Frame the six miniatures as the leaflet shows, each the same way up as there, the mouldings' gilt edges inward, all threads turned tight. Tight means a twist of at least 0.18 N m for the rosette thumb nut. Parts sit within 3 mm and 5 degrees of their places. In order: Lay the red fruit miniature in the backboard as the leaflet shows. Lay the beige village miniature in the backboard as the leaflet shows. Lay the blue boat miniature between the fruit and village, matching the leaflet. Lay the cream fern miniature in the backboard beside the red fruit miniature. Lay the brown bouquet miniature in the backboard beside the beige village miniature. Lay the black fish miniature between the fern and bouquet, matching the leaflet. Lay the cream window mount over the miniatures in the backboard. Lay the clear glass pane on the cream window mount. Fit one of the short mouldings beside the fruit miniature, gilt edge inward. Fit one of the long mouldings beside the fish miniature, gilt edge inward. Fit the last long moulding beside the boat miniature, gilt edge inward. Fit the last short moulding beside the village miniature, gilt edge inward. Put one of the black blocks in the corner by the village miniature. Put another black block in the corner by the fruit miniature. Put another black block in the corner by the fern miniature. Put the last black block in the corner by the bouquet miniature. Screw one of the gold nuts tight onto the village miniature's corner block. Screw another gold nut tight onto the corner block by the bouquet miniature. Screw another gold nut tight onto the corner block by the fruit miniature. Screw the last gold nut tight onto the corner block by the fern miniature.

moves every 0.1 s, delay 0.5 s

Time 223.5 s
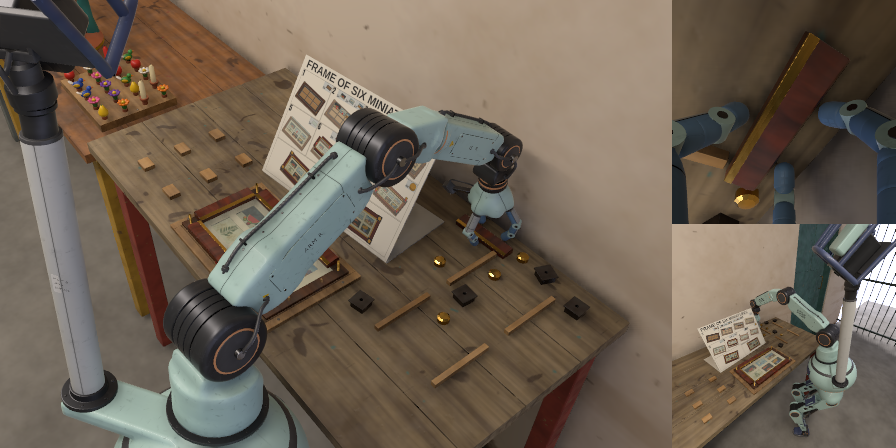C544 R589765516510599508578487562061t500461646i533519647m467519646e519667463

R500502500499500502500
R501502501498500502500t500499501
R501502501498500502500
R500502501499500502500
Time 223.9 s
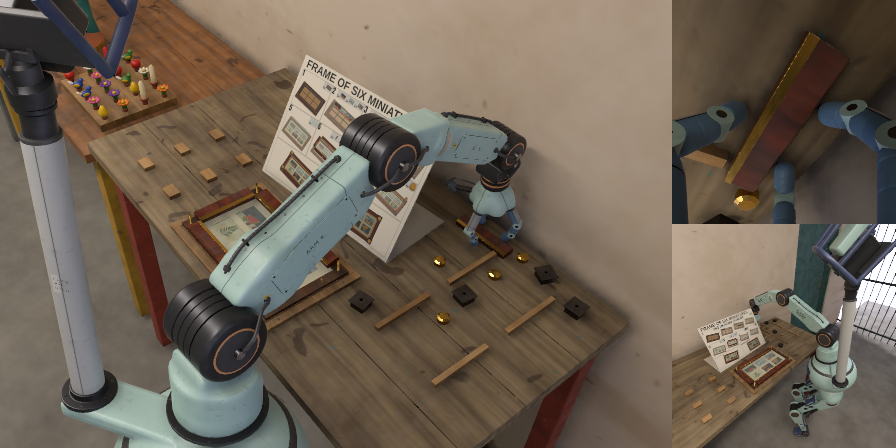C544 R589765516507600506578491562061t500460647i533519647m467519646e520670464

R500502500499500502500t500499500
R500502501499500501500t500500499
R501502501499500501500
R501501501499500501500
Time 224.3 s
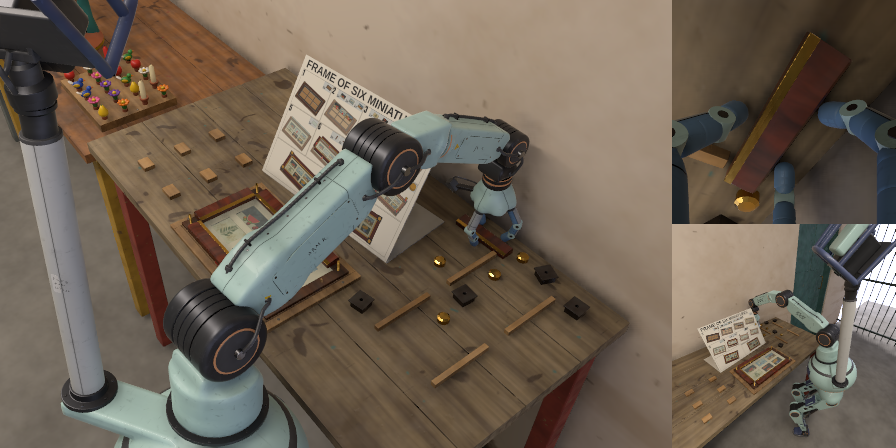C544 R589765516504600503578495562061t500461647i533519647m467519646e522672465

R501501500499500501500
Rt500501500
hold
Rm499500501
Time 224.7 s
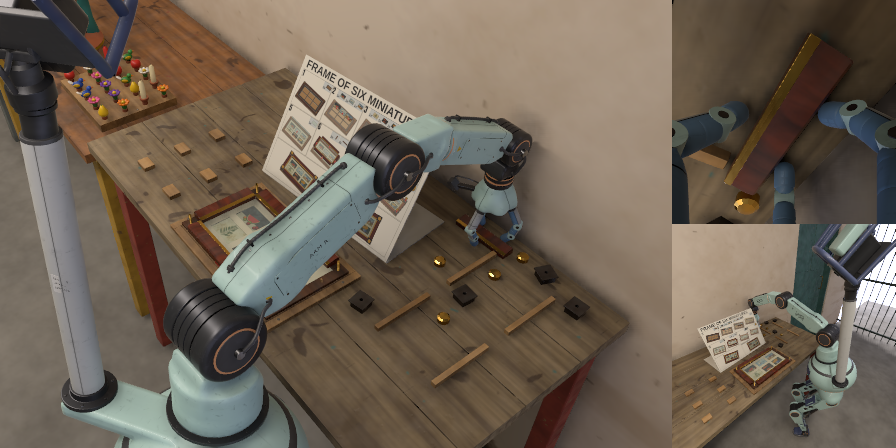C544 R589766516502600501578498562061t500461647i533519647m467519646e523675465

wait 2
Rt500512500i490494500m509494500
Rm510494500
R499501501t500512500i489494500m511493500
R499501501t500502499i497498499m502498499
